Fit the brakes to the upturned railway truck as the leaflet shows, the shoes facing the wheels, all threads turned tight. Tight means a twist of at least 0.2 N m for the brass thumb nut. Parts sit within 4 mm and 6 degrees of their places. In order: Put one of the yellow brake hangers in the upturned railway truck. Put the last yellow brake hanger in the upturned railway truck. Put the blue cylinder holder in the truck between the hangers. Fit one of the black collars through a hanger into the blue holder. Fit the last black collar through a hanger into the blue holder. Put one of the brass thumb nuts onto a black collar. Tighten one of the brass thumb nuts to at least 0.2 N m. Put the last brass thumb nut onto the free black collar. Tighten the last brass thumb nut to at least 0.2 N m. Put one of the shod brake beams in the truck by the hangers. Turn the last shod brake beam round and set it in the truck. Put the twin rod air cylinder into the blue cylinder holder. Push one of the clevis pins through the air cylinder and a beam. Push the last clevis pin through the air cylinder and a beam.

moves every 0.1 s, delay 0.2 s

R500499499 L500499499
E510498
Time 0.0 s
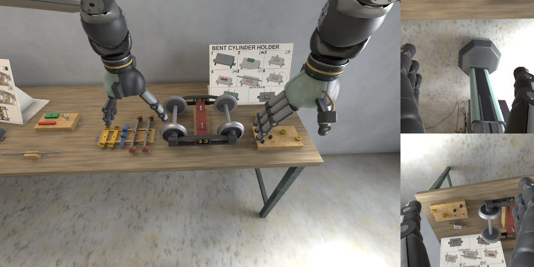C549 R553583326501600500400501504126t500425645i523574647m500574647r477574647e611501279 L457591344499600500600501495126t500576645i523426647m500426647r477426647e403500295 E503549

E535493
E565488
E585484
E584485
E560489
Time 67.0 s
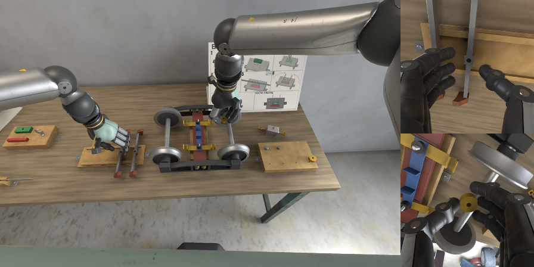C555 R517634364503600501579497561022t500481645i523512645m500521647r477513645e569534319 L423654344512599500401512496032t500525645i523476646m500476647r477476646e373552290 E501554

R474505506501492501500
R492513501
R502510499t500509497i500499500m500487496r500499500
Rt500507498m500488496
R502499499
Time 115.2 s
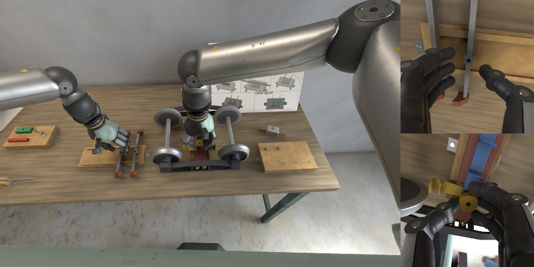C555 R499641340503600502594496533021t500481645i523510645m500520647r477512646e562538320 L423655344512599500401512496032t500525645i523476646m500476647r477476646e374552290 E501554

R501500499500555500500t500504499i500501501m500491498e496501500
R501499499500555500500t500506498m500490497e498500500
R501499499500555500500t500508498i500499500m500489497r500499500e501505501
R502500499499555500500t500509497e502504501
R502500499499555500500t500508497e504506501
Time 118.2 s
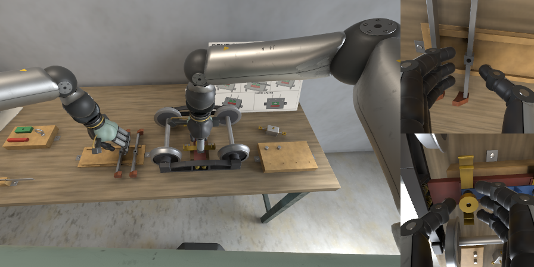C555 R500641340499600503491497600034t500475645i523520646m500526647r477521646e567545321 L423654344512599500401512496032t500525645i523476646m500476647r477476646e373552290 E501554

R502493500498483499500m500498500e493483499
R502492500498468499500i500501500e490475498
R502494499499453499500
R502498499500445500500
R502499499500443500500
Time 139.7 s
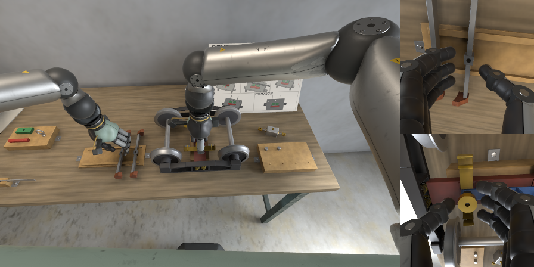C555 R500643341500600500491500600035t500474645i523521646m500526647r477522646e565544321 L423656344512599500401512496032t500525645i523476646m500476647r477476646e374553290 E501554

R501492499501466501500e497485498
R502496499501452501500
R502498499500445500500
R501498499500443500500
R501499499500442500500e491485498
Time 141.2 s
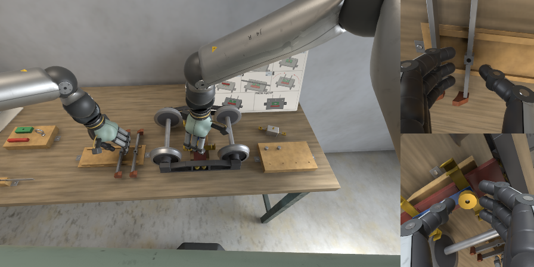C555 R500640341500600500470500404032t500474645i523524646m500524647r477524646e555522316 L423655344512599500401512496032t500525645i523476646m500476647r477476646e373552290 E501554

R500499499500443500500e497501500
R501499499500443500500e499503501
R501499499500442501500e498501500
R501500498500441501500e499502501
R500499498501442500500e499502501
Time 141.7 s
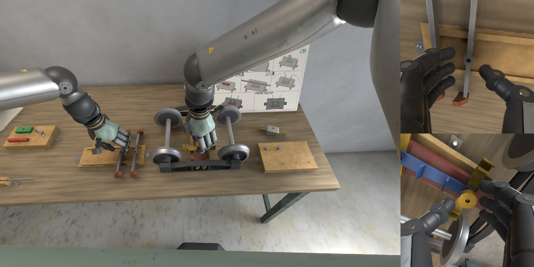C555 R500640341500600500570499429032t500474645i523524646m500524647r477524646e552518314 L423655344512599500401512496032t500525645i523476646m500476647r477476646e374552290 E501554

R501499498500442500500e496501500
R502499497497442499500
R503499497496443498500e487499498
R502499498497442497500e495511504
R502501498498442496500e496515506
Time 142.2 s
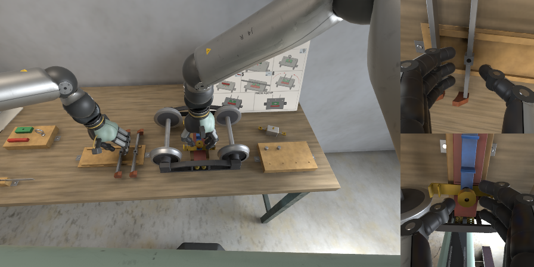C555 R500640340503600497595498530032t500474645i523524646m500524647r477524646e550516314 L423655344512599500401512496032t500525645i523476646m500476647r477476646e373552290 E501554

R503501499499442495500
R503503499500450496500t500504500i500497500m500496500r500497500
R502505499500462499500t500505500i500496500m500495500r500495500
R501505499500477500500t500505500i500496500m500495500
R502502499500491500500t500505500i500496500m500495500r500495500
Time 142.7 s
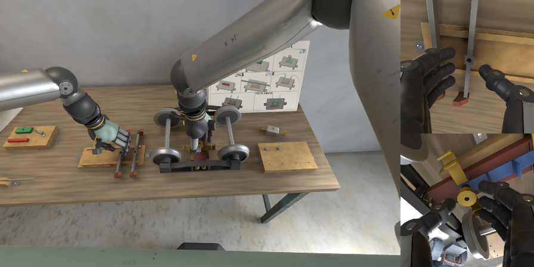C555 R501641340511599501526496596029t500476645i523523646m500522647r477523646e544518313 L423655344512599500401512496032t500525645i523476646m500476647r477476646e374552290 E501554

Rt500505500i500496500m500499500r500495500
Rt500505500i500496500
Rt500499500i500496500r500495500
Ri500496500r500495500
R501499499500504500500i500496500r500495500
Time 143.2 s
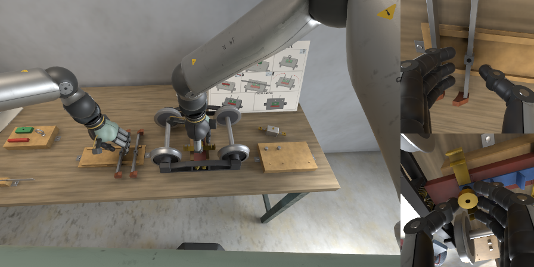C555 R501642340511599502512496599021t500481645i523517646m500520647r477516646e542517312 L423655344512599500401512496032t500525645i523476646m500476647r477476646e374552290 E501554

R501500499500522500500i500496500r500495500
R500500498500539500500i500496500r500495500
R499500497500547500500t500501500i500496500r500495500e515523511
R500499497500548500500i500496500r500495500e519527512
R500499498500547500500i500496500
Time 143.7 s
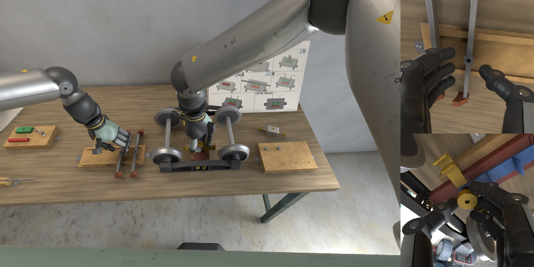C555 R501642340511599498550496587023t500479645i523511646m500520647r477509647e544520314 L423655344512599500401512496032t500525645i523476646m500476647r477476646e374552290 E501554

R500499498500547500500i500496501
R500500498500548500500t500502500i500501501
R500500498500548500500t500514495i500495497m500493498r500494497
R500500498500547500500t500525488i500490494m500486495r500489494
R500500498499547500500t500531483i500486492m500483493r500486492
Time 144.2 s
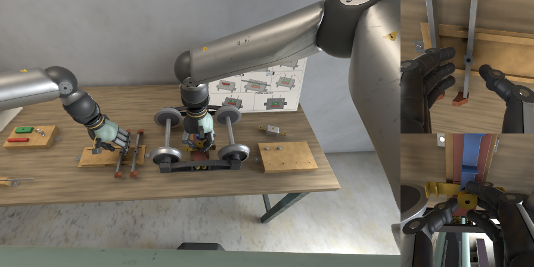C555 R500642339506599490599496515022t500480645i523507647m500520647r477504647e554531319 L423655344512599500401512496032t500525645i523476646m500476647r477476646e374552290 E501554

R500499499499548500500t500529484
R501499499500548500500t500528485i500486493m500482493r500494497e515511501
R501499498500548500500m500481493r500498500
R501498498500546500500i500486494r500500501
R501498498500539500500
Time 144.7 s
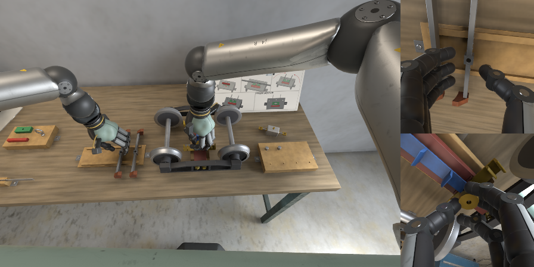C555 R499642340496599490573496432018t500484644i523506645m500519646r477490639e563538320 L423654343512599500401512496032t500525645i523476646m500476647r477476646e374552290 E501554

R501499498500533500500e508506500
R501499497500530500500
R501499497500529501500
R501499497500529501500
R501499497500529500500
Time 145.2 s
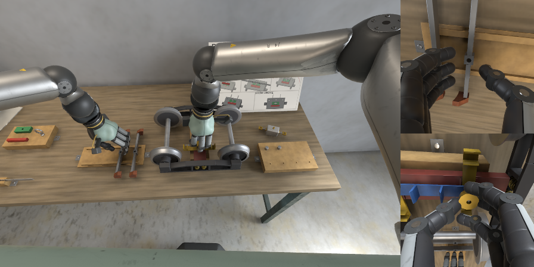C555 R499642341491599495514496401018t500484644i523505645m500519646r477490640e570543320 L423654343512599500401512496032t500525645i523476646m500476647r477476646e373552290 E501554

R500499497500529500500
R500499497500529500500
R500499497500529501500
R500499497500529501500e501500500
R500499497500530500500t500527486i500489494m500480492
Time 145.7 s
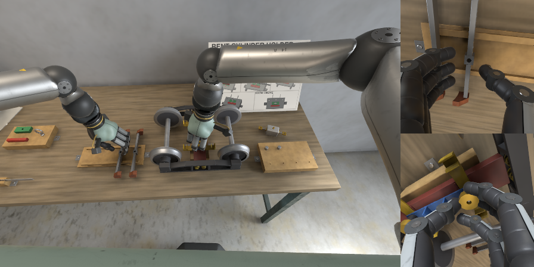C555 R499642341490599500460496408018t500484644i523504645m500520646r477490640e573548320 L423654343512599500401512496032t500525645i523476646m500476647r477476646e373552290 E501554

R499499497500529500500
R499499497500529500500i500491496m500478492e497502501
R499499497500530500500e495493501
R499499497500530500500i500494498m500477491
R498499498500529500500i500498499e492498501
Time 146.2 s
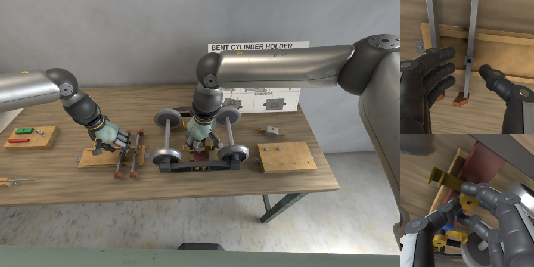C555 R499643342491599506418496443018t500484644i523501644m500521647r477490640e573550320 L423655343512599500401512496032t500525645i523476646m500476647r477476646e373552290 E501554

R498499498500529501500e492491501
R498499498501528501500i500501501m500475490
R498499499501521500500
R497499499500514500500i500503502m500473490
R497499499500511500500
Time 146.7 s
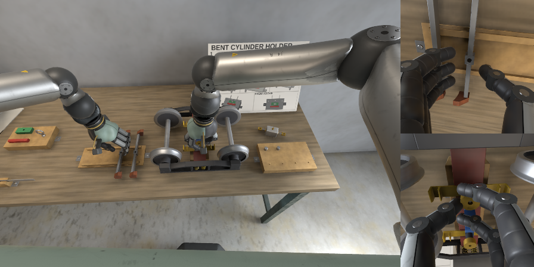C554 R500643342495599510400496492018t500486643i523496642m500522647r477490640e571547321 L423655344512599500401512496032t500525645i523476646m500476647r477476646e373553290 E501554

R497499499500510500500i500506503m500473489e494495501
R497499500500510500500e492491500
R497499500500510500500e491491500
R497499500501510501500t500523487i500508504m500472488
R497499500501510501500
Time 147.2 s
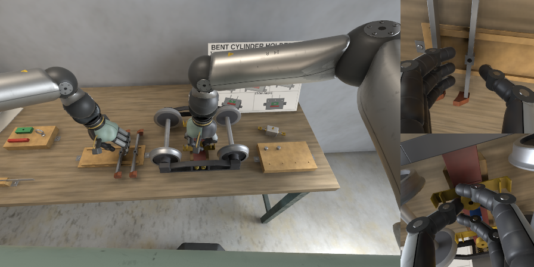C554 R501642342498599510401497512018t500487643i523495641m500522647r477490640e569544321 L423654344512599500401512496032t500525645i523476646m500476647r477476646e373551291 E501554

R497499500500510500500
R501499499500497500500 L500499500
Ri500509505m500471487
R500500500 L501498499
Rt500523487i500506503m500469486r500498499
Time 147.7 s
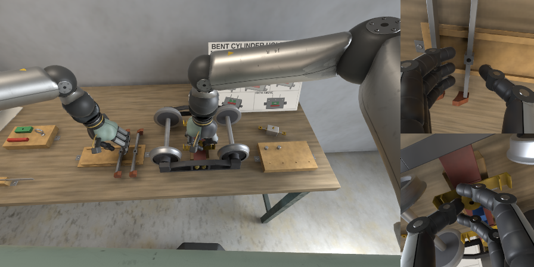C555 R501642341498599511402496519018t500488643i523496642m500523647r477490640e569544321 L423654344512599500401512496032t500525645i523476646m500476647r477476646e373552290 E501554

hold
R499500499500502500500
R500500499500505500500i500507504m500468486
R500499499500508500500
R500499499500509500500e493496500
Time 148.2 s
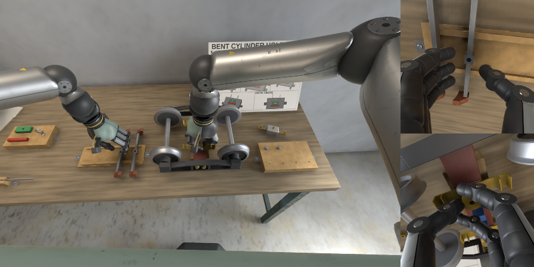C554 R501642342498599510402496521018t500488643i523496642m500523647r477489639e570544321 L423654344512599500401512496032t500525645i523476646m500476647r477476646e373552290 E501554

R499500499501509500500
R499499499501509499500i500509505m500467485e492493500
R500499499500507500500
hold
Rt500522488i500511506r500500501
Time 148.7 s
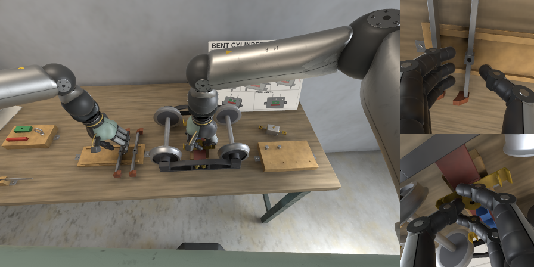C554 R501641341500599511406496535018t500488643i523496642m500523647r477488639e568541321 L423653344512599500401512496032t500525645i523476646m500476647r477476646e373551290 E501554

hold
R499500500
hold
Rt500514493i500507503m500479492 L501502499
Rt500503499i500501501m500496499 L501510498
Rt500499500i500501500m500501500r500501500 L500516497501500501500t500498500i500502500m500503500r500502500
R500499500 L500516497t500496500i500504500m500505500r500504500
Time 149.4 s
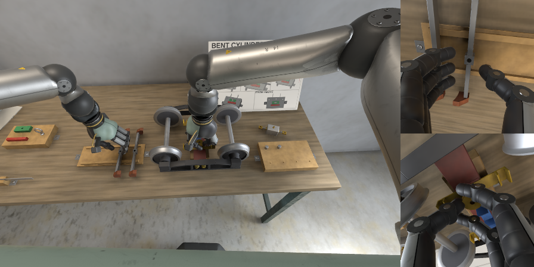C554 R501641341500599511407496536018t500488643i523495642m500524647r477489640e568541321 L423654344512599500401512496032t500525645i523476646m500476647r477476646e373552290 E501554

Rt500500499i500503501r500502500 L501512499t500496500m500505500
R500499500t500500499i500504501m500501500r500502500 L501506499t500496500i500504500m500505500r500504500
Rt500497500i500508502m500504500r500505501 Lt500496500i500504500m500505500r500504500
Rt500491501i500520504m500507499r500516504 Lt500496500i500504500m500505500r500504500
R500495500t500484501i500528504m500508499r500522505 Lt500496500i500504500m500505500r500504500
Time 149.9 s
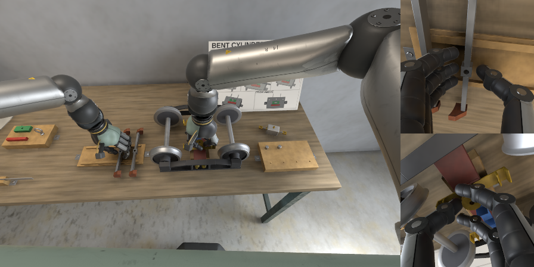C555 R501641341500599511407496537023t500485643i523495641m500526647r477490640e568541320 L423660343511599501401511496022t500521645i523481646m500482647r477481646e374555291 E501554

R500487500t500487501i500536504r500525505e496484498 Lt500496500i500504500m500505500r500504500
R506481502500496500500t500498501i500525502m500498500r500516503e501476496 Lt500496500i500504500m500500499r500504500
R520482506499487500500t500499501i500508501m500499500r500513502e518479494 Lt500496500i500504500m500500499r500504500
R537487513499478500500t500496501i500500501m500503500r500511501 L501499499t500496500i500504500r500504500
R550493518499471501500t500492500i500500501m500508500r500512501 Lt500496500i500504500
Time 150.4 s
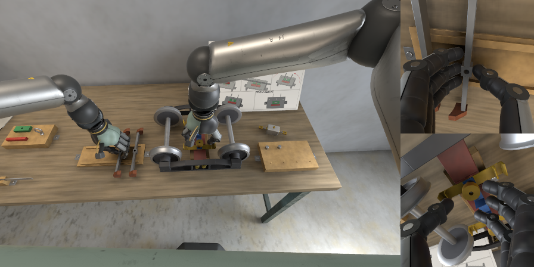C555 R505635343499599510404496529041t500473645i523531646m500532647r477519646e572533319 L424660343511599501401511496013t500515645i523487646m500484647r477487646e374555291 E501554

R558498522498466501500i500502500r500509500 Lt500492497i500503499m500505499r500503499
R559499522498464500500t500496500i500502500m500503500r500506500e537492486 Lt500481490i500508496m500511496r500509496
R557499522498464499500t500499500 Lt500473484i500513493m500515494r500513493
R556498522499464499500m500498500 Lt500476486i500512494r500513494
R557499522499464499500 Lt500475486i500514494m500516494r500514494
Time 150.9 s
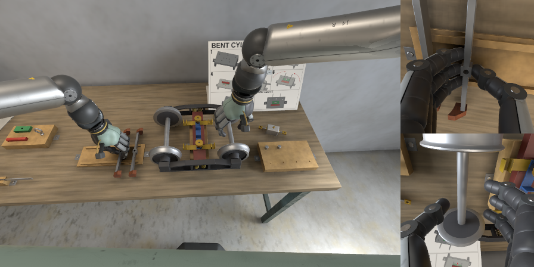C555 R530633353494600505403496475054t500466645i523531647m500539647r477531646e589530313 L423661343511599501401511496010t500513644i523489646m500485646r477489646e373555291 E501554

R558499523499464498500m500497500e514504494 Lt500474485i500515494r500515494
R558499523499464498500m500497500e511513498 Lm500517494
R558500522499464498500m500497500e507514500
R553506520500466498500m500497500e501513503
R543521516500473498500m500497500e496520507
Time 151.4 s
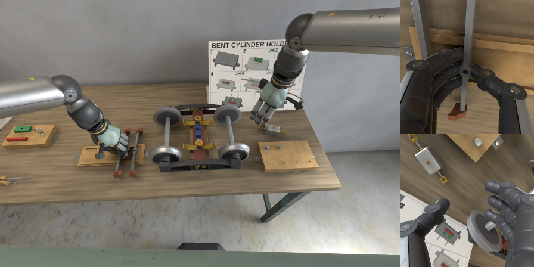C555 R561633366495600498439495421051t500466645i523531647m500536647r477531646e600530308 L423661343511599501401511496009t500512644i523489646m500486646r477489646e374555291 E501554

R529533510500481498500m500497500e495531509
R513536504e495532508 Lt500475486i500514494m500516493r500514494
R504532500
R500525499501500499500
R500516498
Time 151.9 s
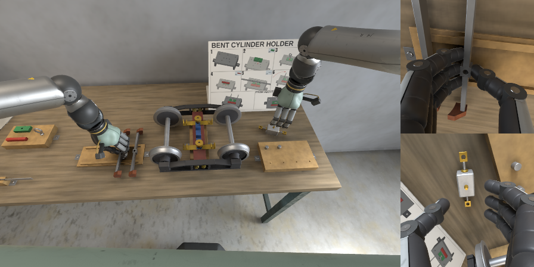C555 R577647372498600495471495404048t500466645i523531647m500532647r477531646e601542310 L423660343511599501401511496009t500512644i523489646m500486647r477489646e374555290 E501554

R499507498
hold
R500499499
hold
Lt500476487
hold
R500499498
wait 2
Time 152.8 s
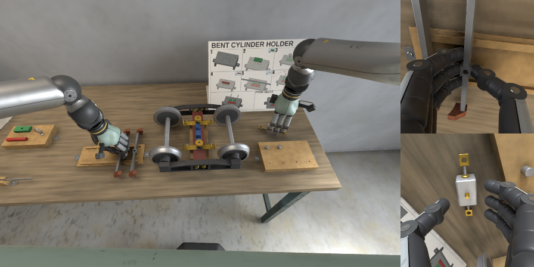C555 R577653372499600496471496404048t500466645i523531647m500532647r477531646e600546311 L423660343511599501401511496009t500512644i523489646m500486646r477489646e374555291 E501554

L500490499
R500499498 L501479499
L504464499
L507453498
L516446501e504478504
L526446503500500499500e511472511
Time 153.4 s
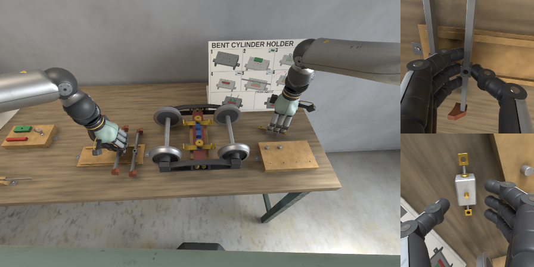C555 R577653372499600496471496404048t500466645i523531647m500532647r477531646e600546311 L424653343511599501401511496009t500512644i523489646m500486647r477489646e373552289 E501554

L539453505e522469521
L549464506e531468528
L556478506e537476532
L560487507e542487534
R500499499 L561494506e544495533
